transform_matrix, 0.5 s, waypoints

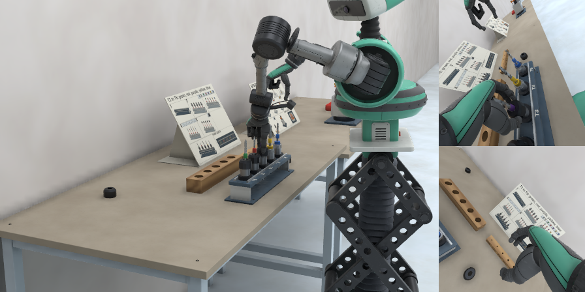R 357 -422 1061, 0 1 -100, 100 9 0, 58, tips 15 10 124, 24 83 125, 6 83 125, -10 40 66, -22 40 59. L 364 -80 936, 0 0 -100, -21 98 0, 35, tips 16 -21 124, 24 -71 125, 7 -71 125, -10 -43 56, -22 -42 51. Base. Camera 87 2038 1473, 19 -95 -24, -98 -20 0
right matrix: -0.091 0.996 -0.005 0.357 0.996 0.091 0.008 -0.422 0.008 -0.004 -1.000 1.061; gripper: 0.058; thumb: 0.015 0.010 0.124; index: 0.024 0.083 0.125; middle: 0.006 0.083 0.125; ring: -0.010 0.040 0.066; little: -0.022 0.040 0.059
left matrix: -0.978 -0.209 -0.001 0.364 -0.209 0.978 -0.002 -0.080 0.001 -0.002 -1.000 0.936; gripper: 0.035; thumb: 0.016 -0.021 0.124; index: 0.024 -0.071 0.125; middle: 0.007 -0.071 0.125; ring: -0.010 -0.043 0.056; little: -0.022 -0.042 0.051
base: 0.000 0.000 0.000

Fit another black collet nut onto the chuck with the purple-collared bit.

right matrix: -0.091 0.996 -0.004 0.357 0.996 0.091 0.007 -0.421 0.008 -0.004 -1.000 1.061; little: -0.021 0.040 0.059
left matrix: -0.977 0.211 0.001 0.363 0.211 0.977 0.005 -0.080 0.000 0.006 -1.000 0.936; gripper: 0.020; thumb: 0.017 -0.047 0.117; index: 0.022 -0.058 0.122; middle: 0.006 -0.059 0.121; ring: -0.010 -0.044 0.055; little: -0.021 -0.041 0.051
